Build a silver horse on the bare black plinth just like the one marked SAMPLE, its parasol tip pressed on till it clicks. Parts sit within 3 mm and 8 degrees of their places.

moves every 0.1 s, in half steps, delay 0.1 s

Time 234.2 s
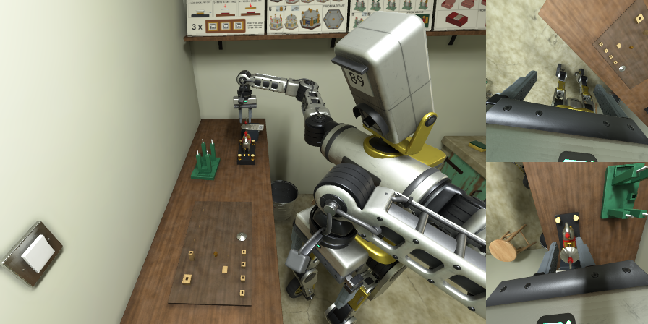C537 R497643511501600496400500496034e566598496 L529615304500600500453500588110e585575260

R497532396491506500500e504512500
R495532397491506500500e497512501
R495532397491506500500e495514502
R496534398491506500500
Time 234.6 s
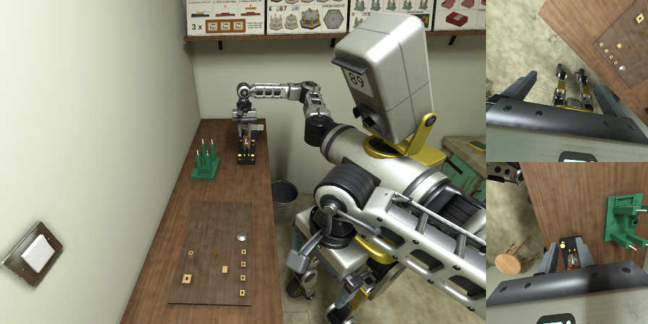C537 R496650488500600490400500500034e568600496 L529615304500600500453500588110e585575260

R496536400491504500500
R496536400491504500500
R496534400493506501500
R497536401493506501500e458510499
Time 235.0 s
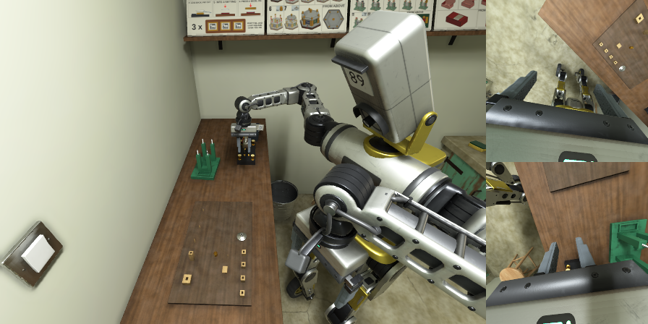C537 R495658466500599484400500504034e564601496 L529615304500600500453500588110e585575260

R497536401491504500500
R495536402491504500500
R495538402493506501500
R495538402493506501500
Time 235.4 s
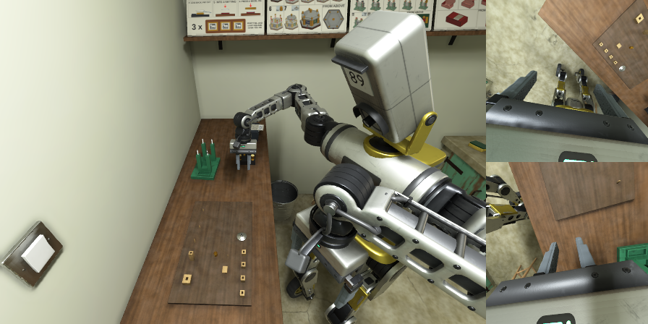C537 R494666444499598479400501508034e553602496 L529615304500600500453500588110e585575260

R497538403493504501500
R497538403493504501500
R496540404493506501500
R496542404493506501500
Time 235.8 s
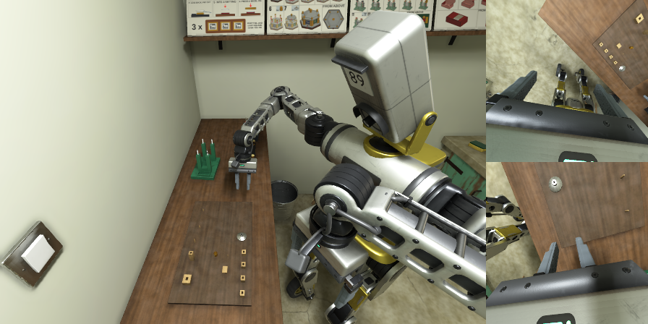C537 R493675422498597474401501512034e535603492 L529615304500600500453500588110e585575260

R496542404493506501500
R497542407493504501500
R495542411493504501500
R495540424495504502500e435520441
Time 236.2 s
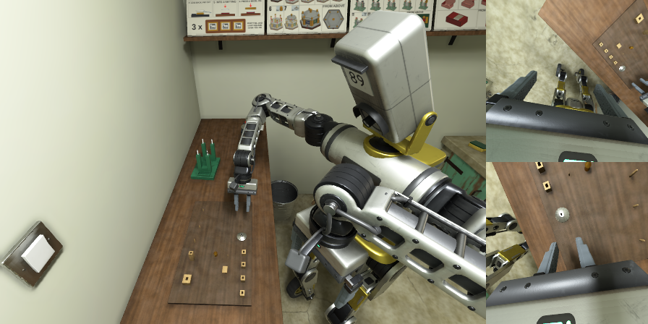C537 R492684401496595470401501515034e515608482 L529615304500600500453500588110e585575260

R496536440495504502500
R497526461
R501518480
R499508493
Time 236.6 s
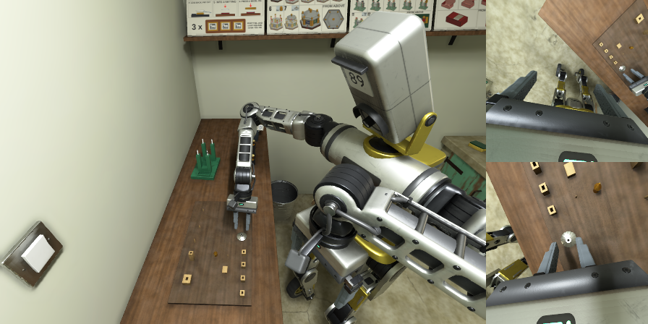C537 R491692387495594467402501518034e504612471 L529615303500600500453500588110e585575260

hold
R500500500
hold
R500502500500500500494
R498508499
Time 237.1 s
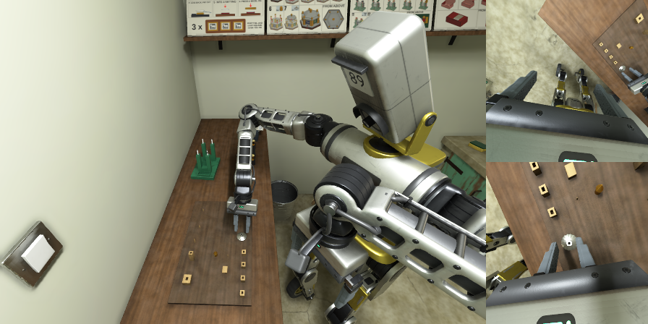C537 R491694386494594466402501518034e503613470 L529615304500600500453500588110e585575260

R497516501
R497524501499502502500
R498528499
R500524500500500500500
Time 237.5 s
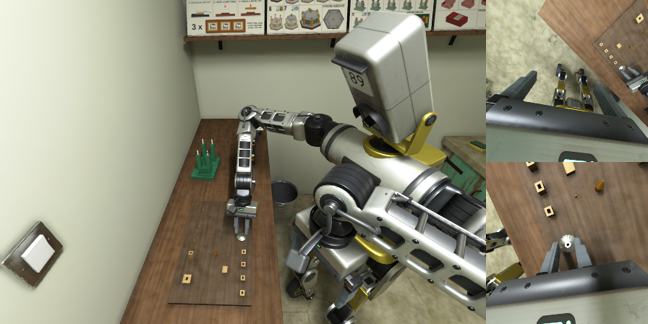C537 R490698386494594466402500519028e503614469 L529615304500600500453500588110e585575260

R500516500500500500497
R500508500
hold
hold
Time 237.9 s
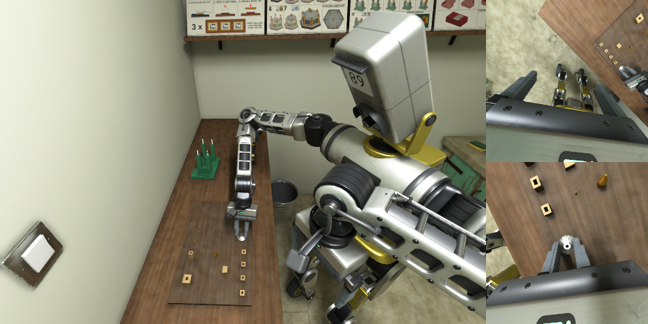C537 R490701386494594466402500519025e502616468 L529615304500600500453500588110e585575260

R500500500500500500494
hold
R500500500500500500494
hold
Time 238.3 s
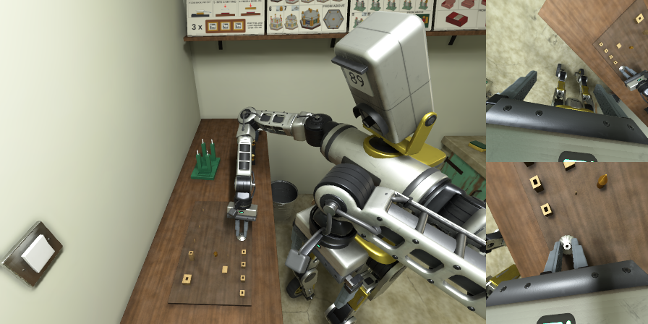C537 R490701386494594466402500519013e502616468 L529615304500600500453500588110e585575260

R500500500500500500495
hold
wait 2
R500494500502498501496
R500486500
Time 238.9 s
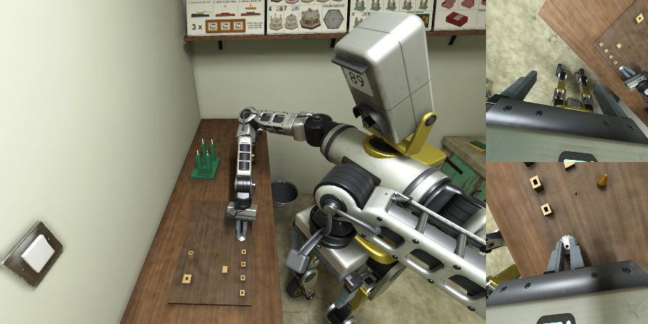C537 R490701386494594466402500519012e502616468 L529615304500600500453500588110e585575260

R500478500
R499474502
R482470509
R465468521500502500500
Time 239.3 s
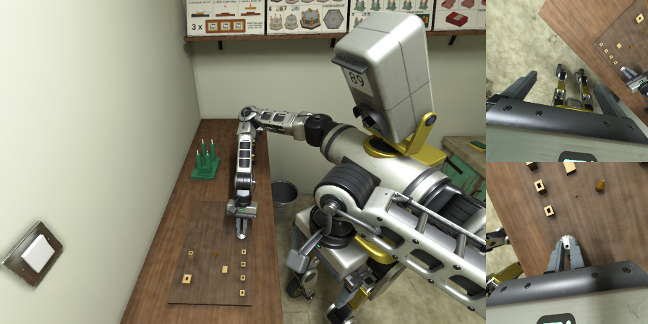C537 R490696386493594467402499518012e503614469 L529615304500600500453500588110e585575260

R458460544500504500500
R459452567500506500500
R466448579500508500500
R475450583500508500500
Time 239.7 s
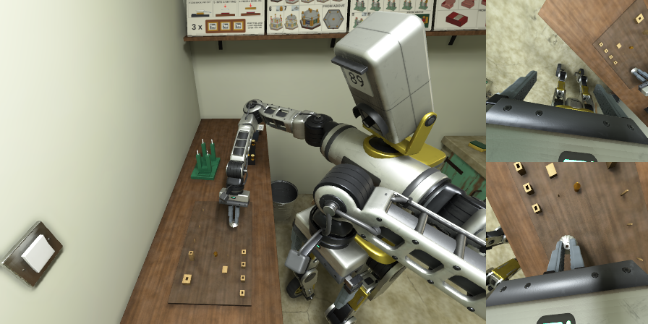C537 R482687395493594467402500521012e509609477 L529615304500600500453500588110e585575260

R480452586500508500500
R486452589500510500500
R489454590500510500500
R491456591501508498500e572494535
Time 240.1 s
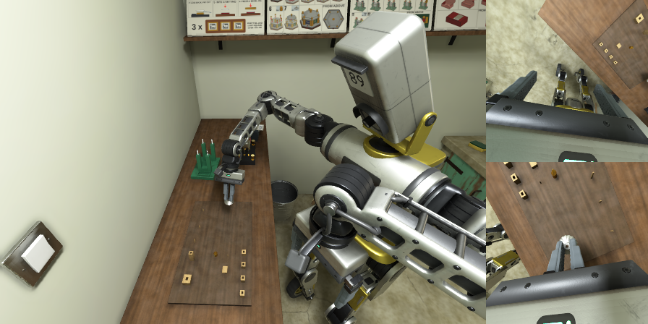C537 R477676415490594467404500528012e525605488 L529615304500600500453500588110e585575260

R493456592501508498500e570500530
R497456592500510500500e568500524
R499456593502510501500e563500517
R499458593502510501500e556502512
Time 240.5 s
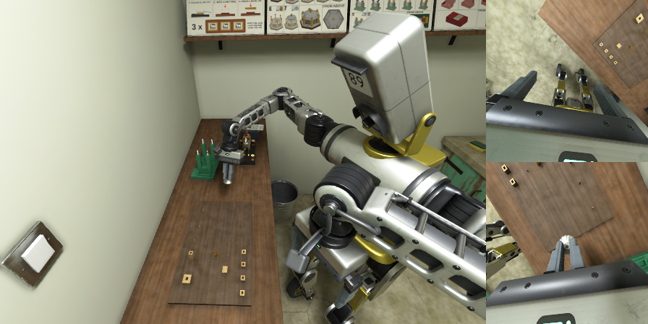C537 R476666435488594468406500534012e541604494 L529615304500600500453500588110e585575260

R501460594501510498500e548502510
R503460595500508500500e544502506
R505462594500508500500e540502504
R505462594500510500500e532502502
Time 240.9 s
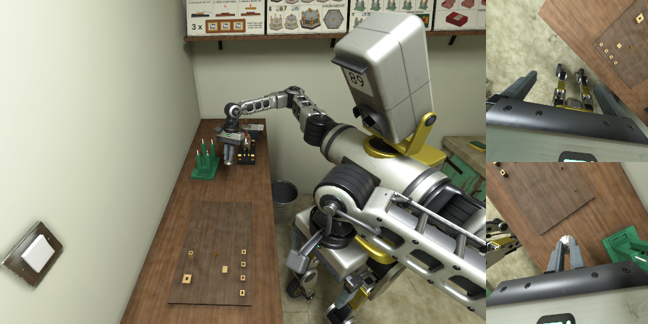C537 R477657456486594469409500541012e553605496 L529615304500600500453500588110e585575260

R507464595501510498500e528498502
R509464596503510499500e520498501
R510464594502510501500e515498501
R512464595500510500500e511498501
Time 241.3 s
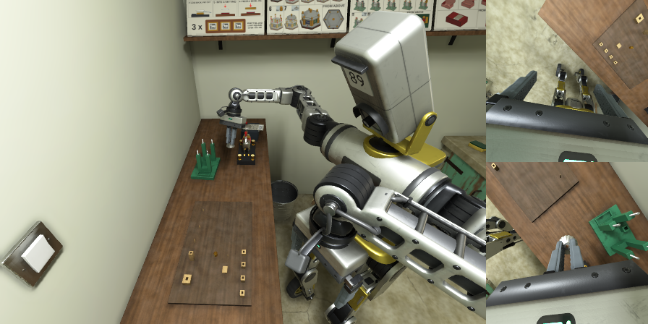C537 R479648477484594470412500547012e560605497 L529615304500600500453500588110e585575260

R515466596500510500500
R515468596503510499500
R520470596503510499500
R522472596500510500500
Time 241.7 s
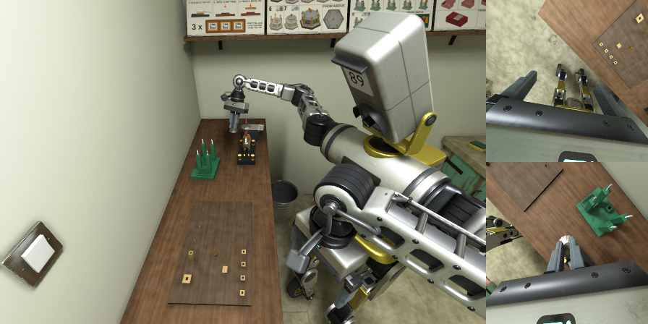C537 R482640499481594471416500554012e561603497 L529615304500600500453500588110e585575260

R525476595500510500500
R529480595503510499500e479492501
R537486592503510499500
R543494586502508501500
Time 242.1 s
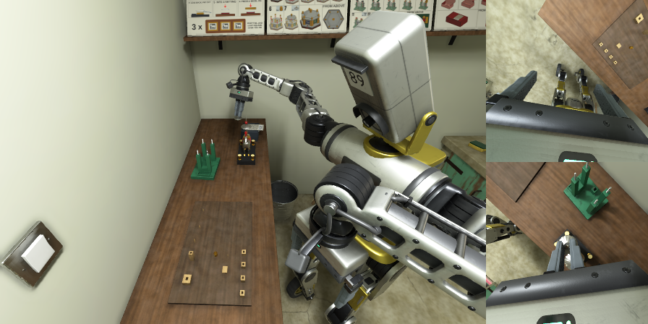C537 R489635520479594472420500560012e558601497 L529615304500600500453500588110e585574260

R548506566503506499500
R545514544503506499500
R535516524
R522514509
